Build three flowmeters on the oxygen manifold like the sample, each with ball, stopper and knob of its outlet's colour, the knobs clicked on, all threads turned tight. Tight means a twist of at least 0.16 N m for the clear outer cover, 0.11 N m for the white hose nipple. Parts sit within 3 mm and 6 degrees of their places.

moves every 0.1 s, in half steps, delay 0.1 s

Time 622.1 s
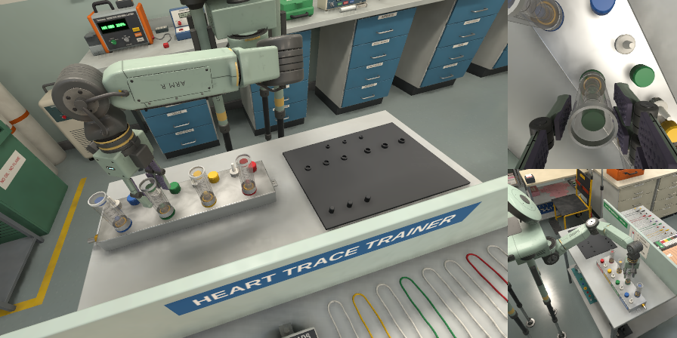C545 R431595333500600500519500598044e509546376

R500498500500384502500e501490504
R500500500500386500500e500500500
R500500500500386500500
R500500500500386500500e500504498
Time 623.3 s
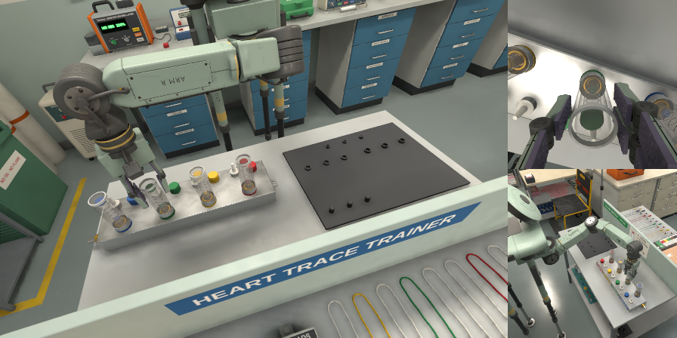C545 R431595333500600500424500435044e509544377

R500498502500432500500
R500502500
R500500500500496500500
R500500500500500500486
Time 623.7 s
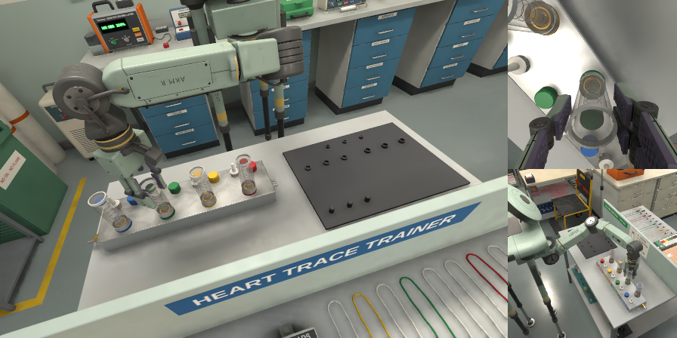C545 R431594333500600500465500406044e509544377

hold
hold
hold
hold
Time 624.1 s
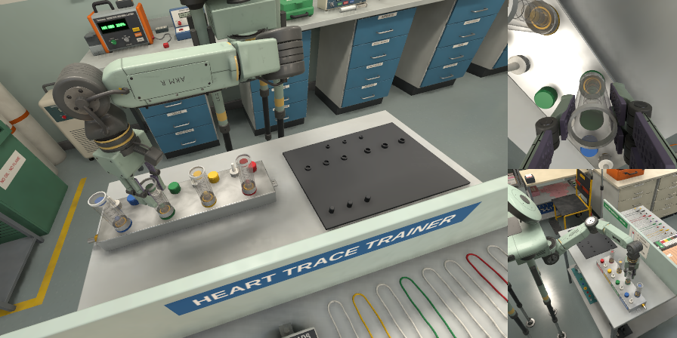C545 R431594333500600500465500406036e509544377

hold
R500500500500508500492
R500500500500546500500e501518492
R500500500500588500500
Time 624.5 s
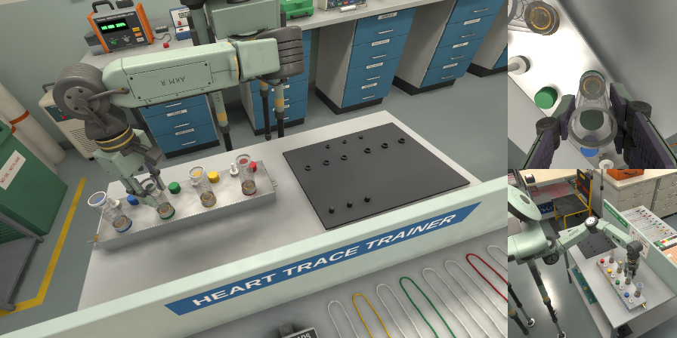C545 R431594333500600500465500406035e509544377

R500500500500610500500
R500500500500612500500
R500500500500614500500
R500500500500616500500
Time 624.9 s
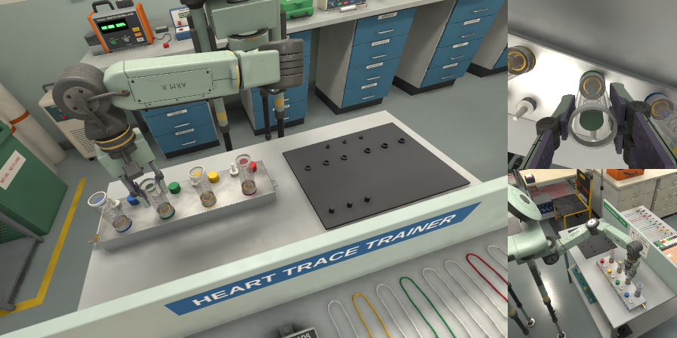C545 R431595333500600500412500452035e509549375

R500500500500612500500
R500500500500614500500
R500500500500614500500
R500500500500616500500e498506498
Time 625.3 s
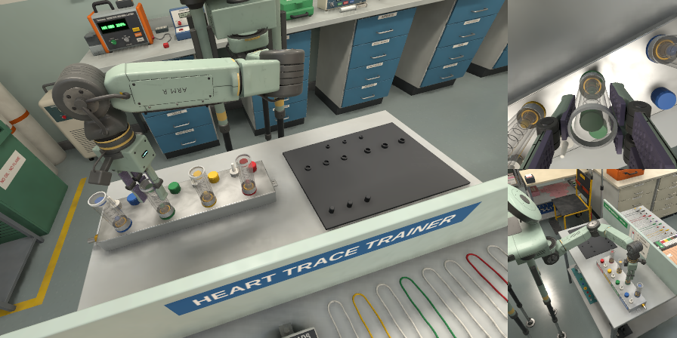C545 R431595333500600500405500532035e509553374

R502500500500614500500e502496502
R502500500500614500500
R502500500500614500500
R502500500500614500500e500498500
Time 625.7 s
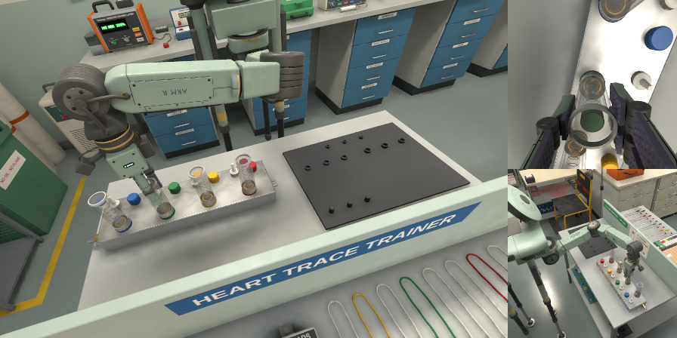C545 R431595333500600500459500591035e509553374

R502500500500612500500e503488505
R502500500500612500500
R502500500498614500500
R502500500498616500500
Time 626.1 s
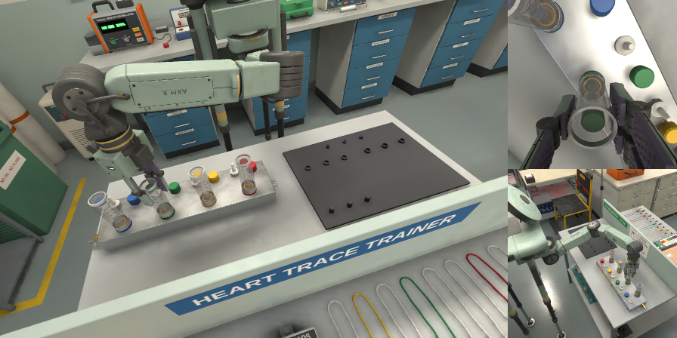C545 R431595333500600500538500592035e509553374

R502500498498612500500e502492502
R502500498500614500500
R502500498500614500500
R502500498500614500500e502502500
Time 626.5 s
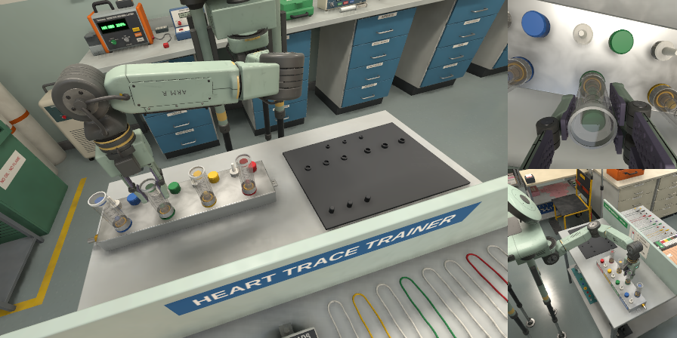C545 R431595333500600500594500534035e509554374

R500500498500612500500e501488504
R500500498500606500500
R500500498500570502500
hold
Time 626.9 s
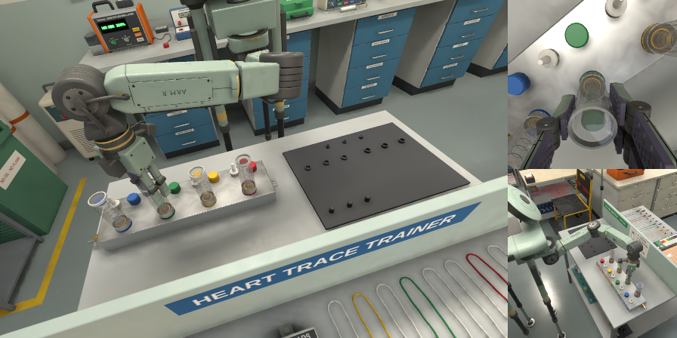C545 R431595333500600500593500464035e509554374

hold
R500500498500500500500
hold
hold
R500500498500498500510
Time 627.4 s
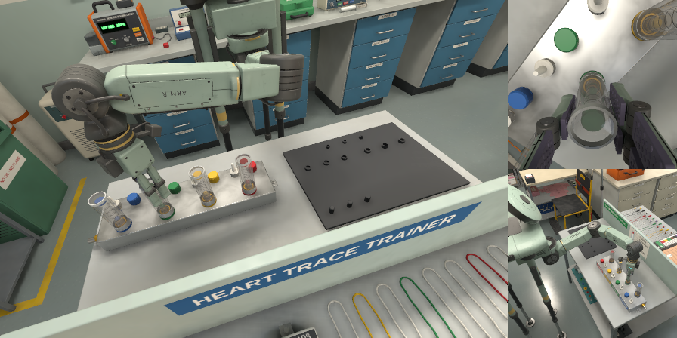C545 R431595333500600500584500445035e509554374

R500500498500498500509
hold
hold
R500500502500492500500
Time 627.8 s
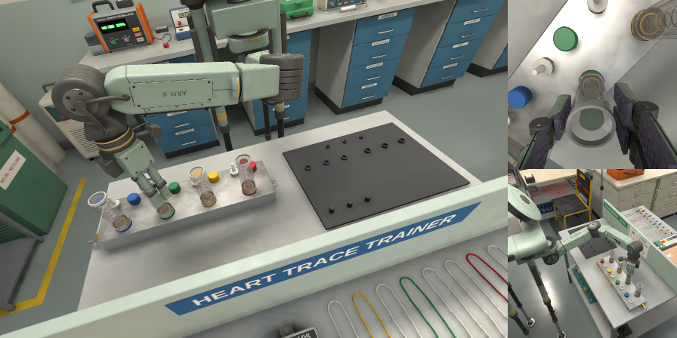C545 R431595333500600500584500446044e509554374

R500500500500454500500
R500500500500414500500
R500500500500392500500
R500500500500386500500
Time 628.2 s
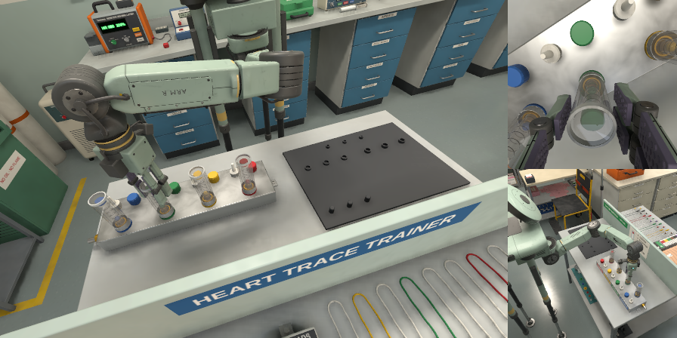C545 R431595333500600500599500484044e509553374

R500500500500386500500
R500500500500386500500e502472510
R500500500498386500500
R500500500498386500500
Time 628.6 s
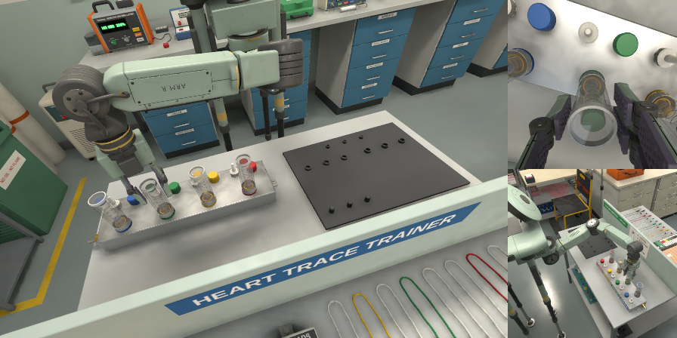C545 R431595333500600501585500553044e509548376

R500500500500388500500
R500500500500386502500
R500500500500386502500e502500500
R500498500500384500500
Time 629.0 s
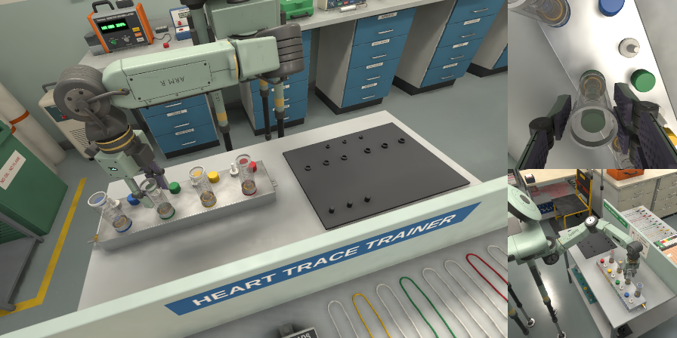C545 R431595333500600500509500600044e509543378

R500500500500388500500e498504498
R500500500500386500500e500506498
R500500500500386500500
R500500500500388500500e500504498
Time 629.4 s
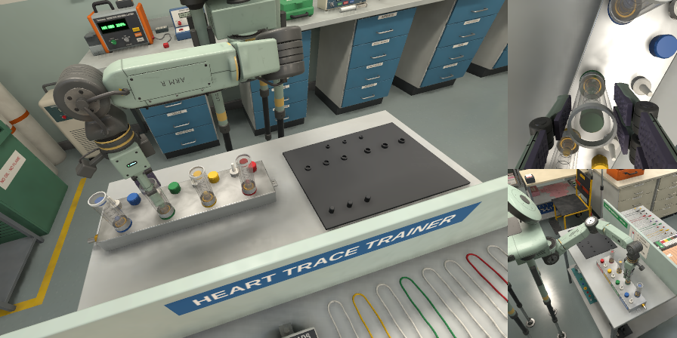C545 R431595333500600500433500574044e509544377

R500498500500386500500
R500502500500386500500e502494502
R500500500500386500500e500504498
R500500502500386500500
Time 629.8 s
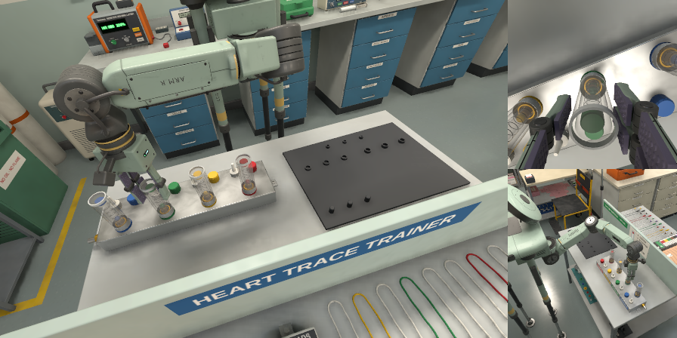C545 R431595333500600500400500502044e509543378

R500500500500386500500e500498502
R500500498500386500500e500506498
R500500500500388500500
R500500500500394500500
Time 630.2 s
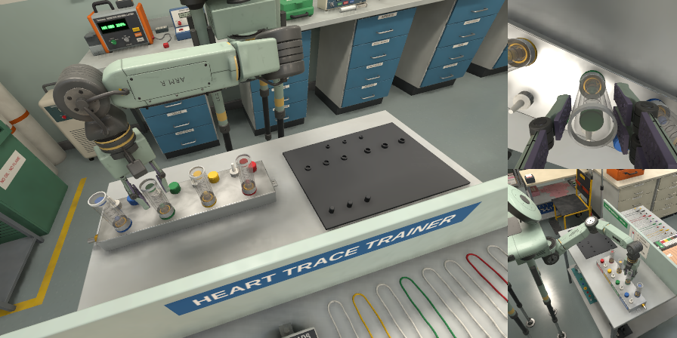C545 R431595333500600500431500428044e509544377

R500500500500432500500
hold
hold
R500498500500500500486
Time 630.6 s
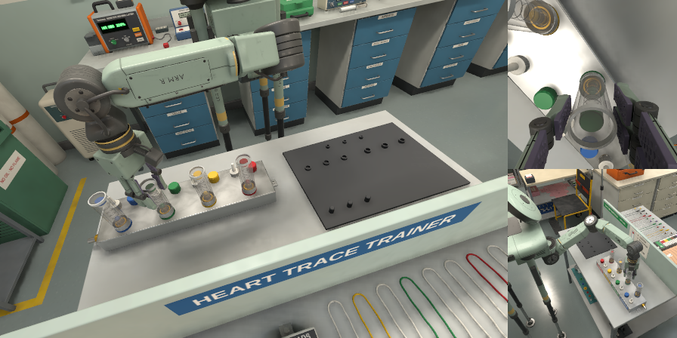C545 R431595333500600500465500406044e509541378

hold
hold
hold
hold
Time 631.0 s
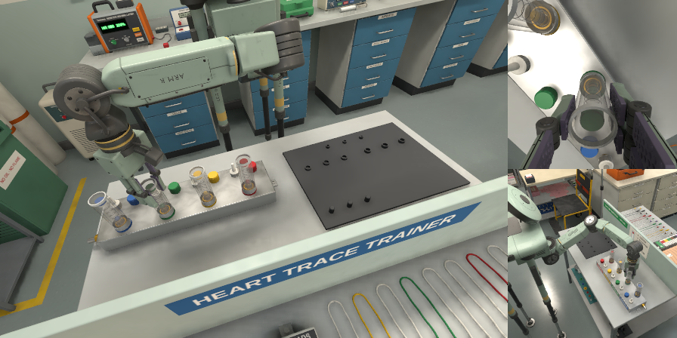C545 R431595333500600500465500406035e509541378

hold
R500502500500508500493
R500502500500544500504
R500502500500584500500
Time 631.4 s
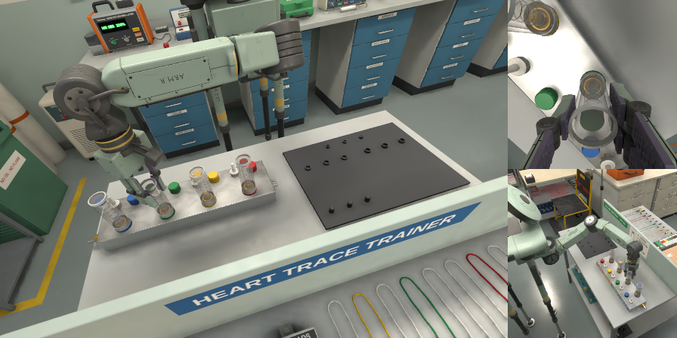C545 R431595333500600500460500408035e509541378

R500502500500604500500
R500502500500610500500
R500502500500608500500e502530488
R500502500500610500500
